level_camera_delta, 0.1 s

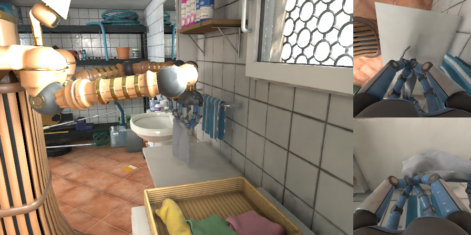R 67 365 1267, 0 100 0, 54 0 84, 7, tips 0 -11 179, 18 0 177, 2 15 177, -13 3 179. L 12 366 1444, 0 100 0, 39 0 92, 5, tips 0 5 179, 11 -3 179, -2 -20 177, -19 1 178. Base. Camera 611, 0 25 97, 100 1 0

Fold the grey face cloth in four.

R499489504500504500493t500512493i485501492m498486492r519497489 L506489506501505500495t500487492i479503488m501515492r517500491 B500500500
